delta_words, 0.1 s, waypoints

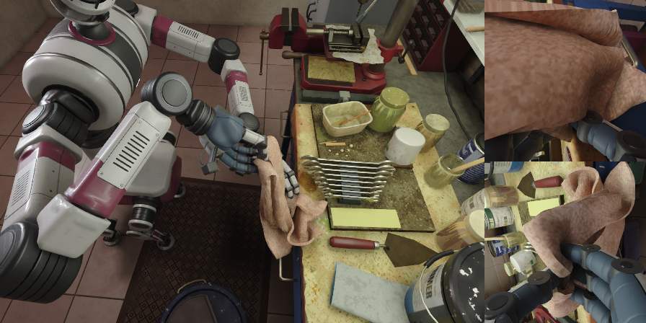R 36 488 342, 71 71 -6, -70 71 6, 3, tips 0 -10 144, 23 5 145, 0 10 147, -23 6 145. L 122 674 351, 49 21 -85, -11 98 18, 6, tips 0 9 142, 23 -10 145, 0 -15 147, -23 -9 145. Camera 1538, 0 83 56, 100 0 0

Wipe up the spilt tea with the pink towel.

R away 21 tipaway 0 close 3t500509496i500497499m500490496r500498498 L away 21 tipaway 0 close 6t500496498i500502499m500506498r500501500
